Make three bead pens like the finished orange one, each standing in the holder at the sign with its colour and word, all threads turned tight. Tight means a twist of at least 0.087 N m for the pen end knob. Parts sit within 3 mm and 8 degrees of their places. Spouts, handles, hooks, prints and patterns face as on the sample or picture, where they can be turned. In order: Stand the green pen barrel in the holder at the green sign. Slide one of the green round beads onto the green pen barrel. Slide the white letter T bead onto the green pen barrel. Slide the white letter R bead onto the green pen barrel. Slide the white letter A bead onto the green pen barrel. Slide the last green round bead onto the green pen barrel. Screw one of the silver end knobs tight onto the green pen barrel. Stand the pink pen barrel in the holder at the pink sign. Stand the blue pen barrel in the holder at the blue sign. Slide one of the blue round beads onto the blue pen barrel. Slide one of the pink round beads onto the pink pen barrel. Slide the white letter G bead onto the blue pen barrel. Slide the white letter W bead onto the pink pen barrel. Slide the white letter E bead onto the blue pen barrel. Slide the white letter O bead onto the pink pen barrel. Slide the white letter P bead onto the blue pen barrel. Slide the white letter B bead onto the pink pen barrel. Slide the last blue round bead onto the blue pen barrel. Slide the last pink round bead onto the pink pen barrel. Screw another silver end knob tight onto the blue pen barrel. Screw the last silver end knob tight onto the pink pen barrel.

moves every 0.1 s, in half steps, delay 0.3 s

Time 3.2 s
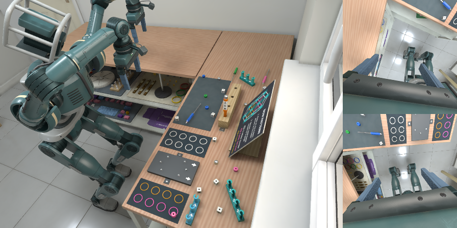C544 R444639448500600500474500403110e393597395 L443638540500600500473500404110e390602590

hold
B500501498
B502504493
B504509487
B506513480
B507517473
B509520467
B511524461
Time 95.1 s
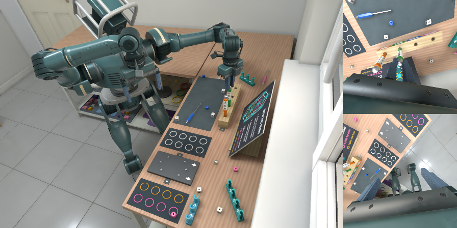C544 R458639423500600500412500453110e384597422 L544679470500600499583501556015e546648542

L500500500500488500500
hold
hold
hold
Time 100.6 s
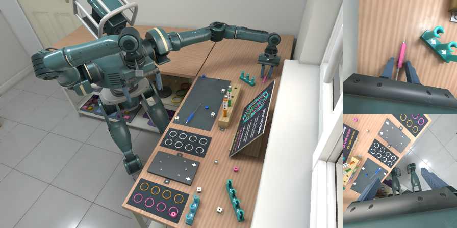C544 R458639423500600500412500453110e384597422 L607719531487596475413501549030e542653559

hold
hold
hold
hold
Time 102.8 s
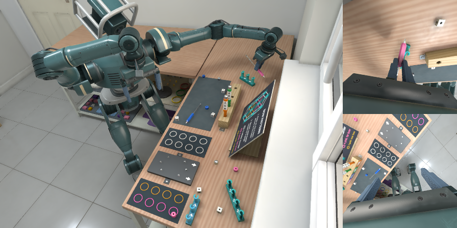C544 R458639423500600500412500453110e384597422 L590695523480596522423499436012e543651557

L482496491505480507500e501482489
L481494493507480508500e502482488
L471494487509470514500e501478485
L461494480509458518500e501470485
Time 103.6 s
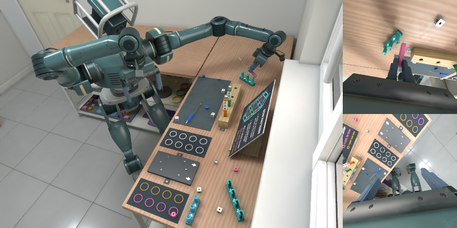C544 R458639423500600500412500453110e384597422 L578693517453586519461499408012e544641551

L460496477501446528500
L464496479498446526500
L469496482495444527500
L473496483492442528500
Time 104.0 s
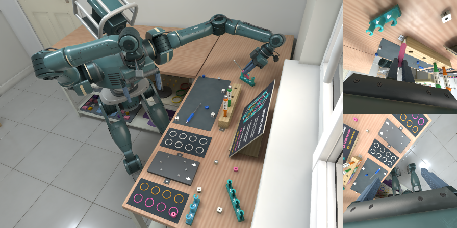C544 R458639423500600500412500453110e384597422 L568691511432574498501499400012e543642554

L479498484489444526500
L485498485485444524500e462550568
L490498488484444521500e453554568
L494500490484444521500
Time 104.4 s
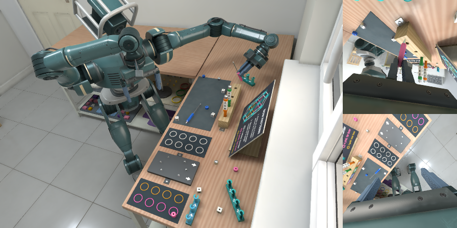C544 R458639423500600500412500453110e384597422 L562690507427559466542499409012e538653568

L495500488481446519500
L496502491478446516500
L499500493481456510500
L500500496486470509500
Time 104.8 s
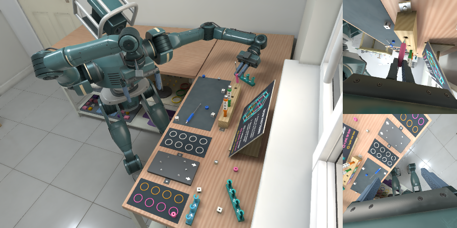C544 R458639423500600500412500453110e384597422 L560690505440541432575499434012e527664582

L499500497493482505500
hold
hold
hold
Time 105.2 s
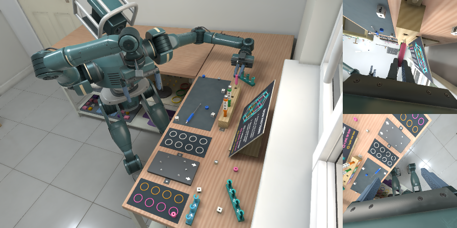C544 R458639423500600501412500453110e384597422 L560690503460527413591500458012e516672589

L500504500
L500516500
L501526498
L499526497
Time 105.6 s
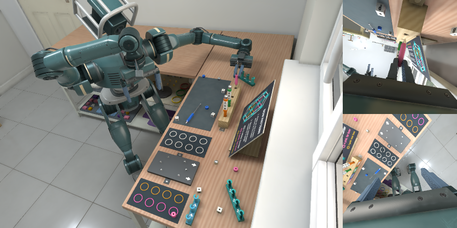C544 R458639423500600500412500453110e384597422 L560690503461527412591499459012e516672589

L498524499
L500526500
L502530501
L500532500
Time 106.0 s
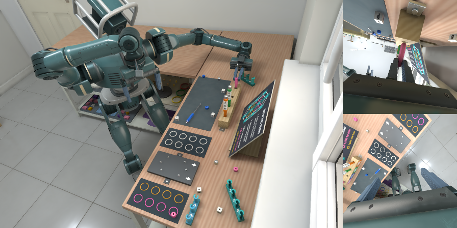C544 R458639423500600500412500453110e384597422 L559695503461527412591499459012e516672589

L500530500500500500518
L500518500
hold
hold
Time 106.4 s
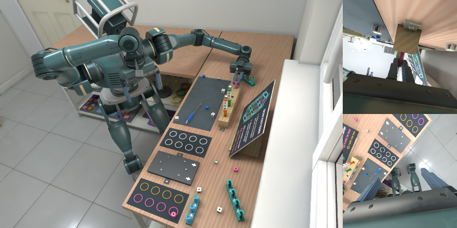C544 R458639423500600500412500453110e384597422 L560702503461527412591500459019e517674588

hold
hold
hold
L506486514
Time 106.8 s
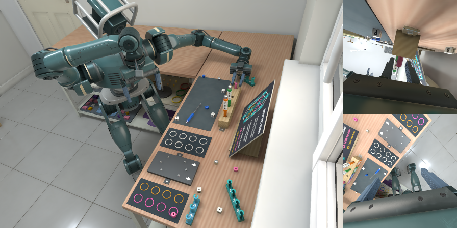C544 R458639423500600500412500453110e384597422 L560703503461527412591499459030e517674588

L509470530
L492450537
L468432535
L446422521e449498537
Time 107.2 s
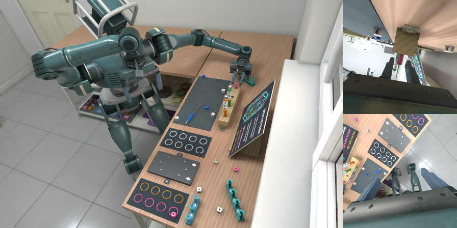C544 R458639423500600500412500453110e384597422 L561699506461527412591499459030e516673589

L436422502
L437430483
L440438469
L452452471
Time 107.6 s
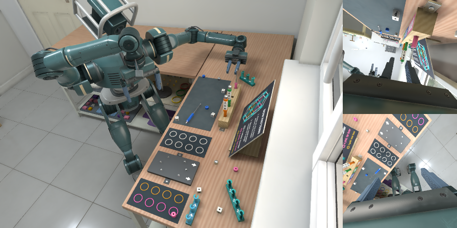C544 R458639423500600500412500453110e384597422 L551684511461527412591499460030e507671596

L469468482
L484484492
hold
hold
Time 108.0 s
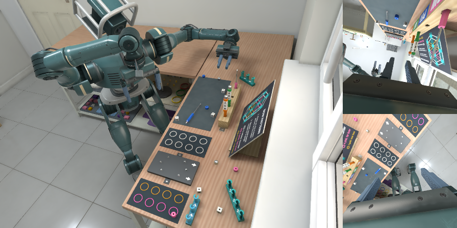C544 R458639423500600500412500453110e384597422 L540673505461527412591499459030e503669599

hold
B501499500
B503495502
B506490505
B510484507
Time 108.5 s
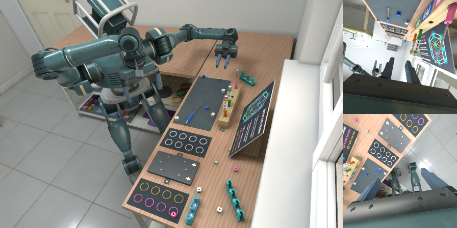C544 R458639423500600500412500453110e384597422 L539673505461527412591500459030e502669599

B514479508
B517474510
B519471512
B520468514
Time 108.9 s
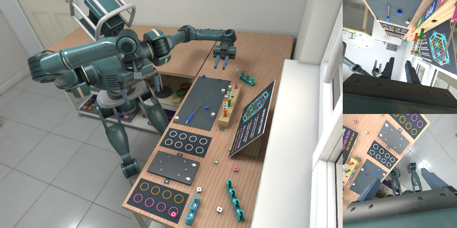C544 R456639417500600500413500451110e382597415 L536673501462527411592500461030e497669594

B522466514
B523464514
B523464515
B523465515
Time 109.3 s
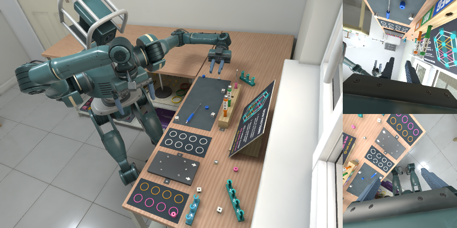C544 R452639405500600500415500448110e378597400 L529673492466527410593500465030e486669583

B522466514
B521467513
B519471512
B517474511
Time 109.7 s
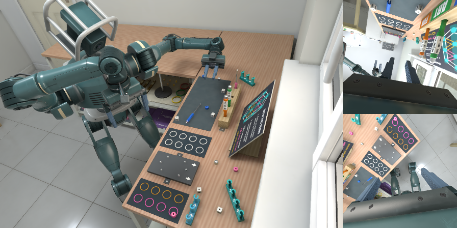C544 R448639390500600500417500444110e374597382 L521673480470527408595500469030e474669570

L502500501 B514478509
B511483507
B507489505
B503494503
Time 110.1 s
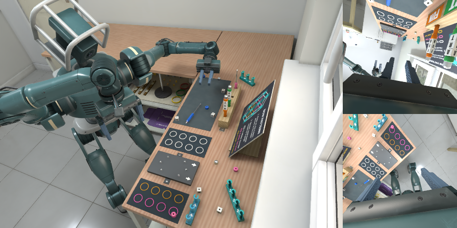C544 R445639379500600501419500441110e372597369 L515673472473527408596500472030e466669560

hold
hold
hold
hold
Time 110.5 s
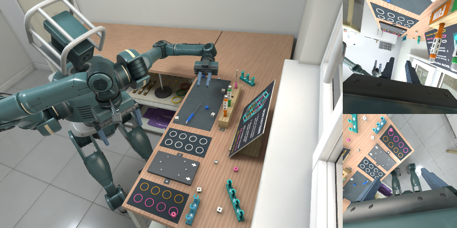C544 R445639376500600500420500440110e371597365 L514673470474527407596500473030e463669557

hold
L494500499508504497500
L485508499519508494500
L474538498531514489500
L465570498541518485500
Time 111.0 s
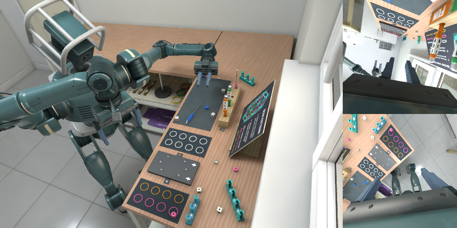C544 R445639377500600500420500440110e371597366 L514673470474528408596500473030e464669558

L461590498546520481500e512470502
L460596499547522479500e516474499
L462596498542520479500e520472497
L465590498538518479500e523470494
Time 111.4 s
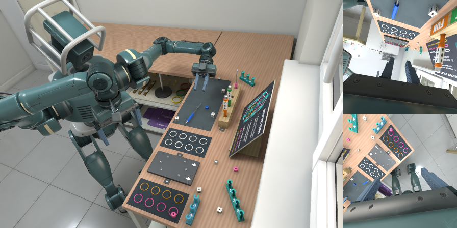C544 R445639377500600500420500440110e371597366 L507683469468552421592499462030e466662558

L471572499532514483500e521478495
L481548501523510487500
L491526500511506492500
hold
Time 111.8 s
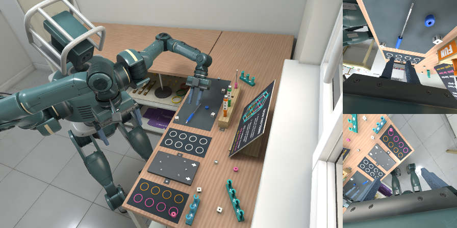C544 R445639377500600500420500440110e371597366 L499703468468577445586499449030e471656557

hold
hold
L501520503
L503540504
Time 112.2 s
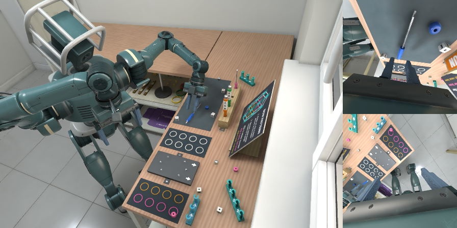C544 R445639377500600500420500440110e371597366 L498708468470583452584499446030e472655557

L502544501
L502538501
L500522500
hold
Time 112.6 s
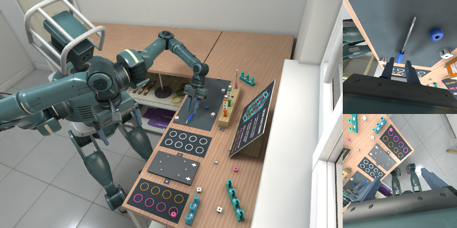C544 R445639377500600500420500440110e371597366 L498713469470582452584499446030e473655557

hold
L500500500500500500470
hold
hold
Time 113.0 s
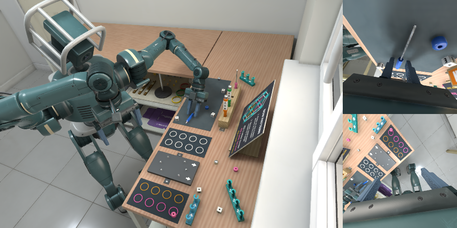C544 R445639376500600500420500440110e371597366 L498717469470582452584499446030e474655556

hold
hold
hold
hold
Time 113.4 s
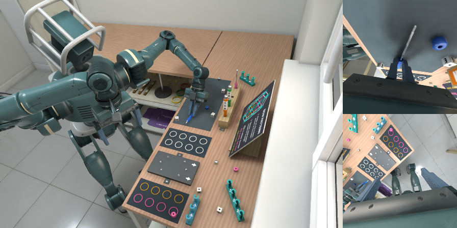C544 R445639376500600500420500440110e371597366 L498717469470582452584499446013e474655556

hold
L504480502503502499500
L512460504509506496500e505502498
L528454508521514486500
L543456513531522475500
L551460515536526469500
L553462516537528468500
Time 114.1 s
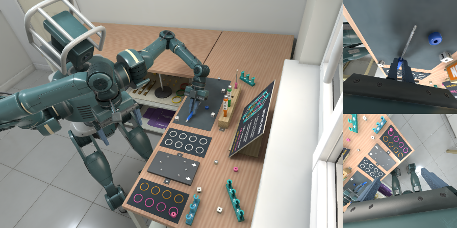C544 R445639377500600500420500440110e371597366 L500712470471586457582499443012e476654555

L554464517536528465500
L557464516535528464500
L557464516531528462500
L559462517528528458500
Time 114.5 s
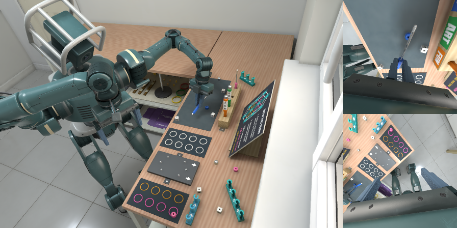C544 R445639376500600500420500440110e371597366 L510704473487598486569499428012e487650548

L560462520527528458500e516500486
L562464519525528457500e511502492
L562470519522528457500e502500501
L562478519521528455500e492496511
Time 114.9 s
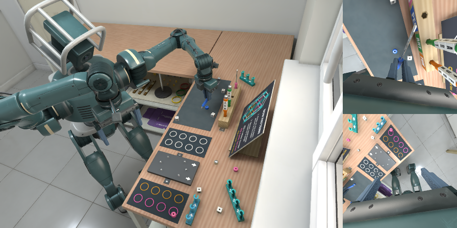C544 R445639376500600500420500440110e371597366 L521697476511599506555499416012e492649544

L561488521518528453500e479496518
L563496522514528451500e467496528
Re501502498 L560502522511526454500e461494532
L557504521510526455500e461492532
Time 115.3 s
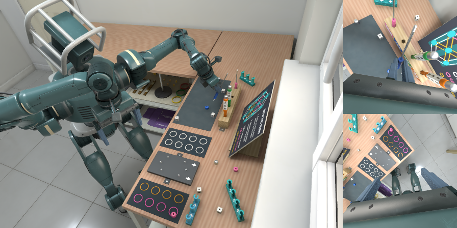C544 R445639377500600500420500440110e372597366 L537690481549585517533500406012e491649545

L544504516507522465500
L528504510503514477500
L515504506500506487500
L505502503500502496500
